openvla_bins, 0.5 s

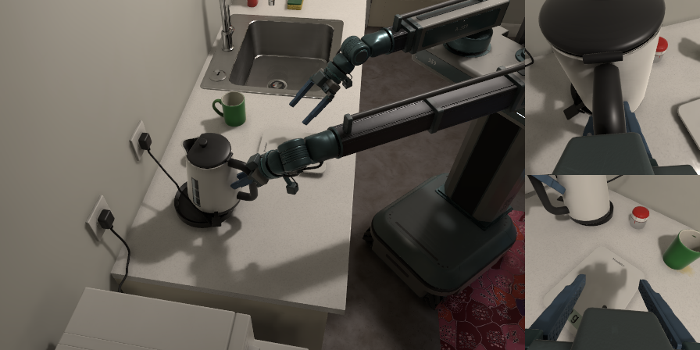R 115 -193 1333, -63 68 37, -39 -69 61, 80. L -66 15 1180, -58 25 77, 41 -73 55, 24. Camera 1038, -4 -64 -76

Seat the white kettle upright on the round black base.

128 129 130 128 128 128 255 129 130 130 126 129 127 0
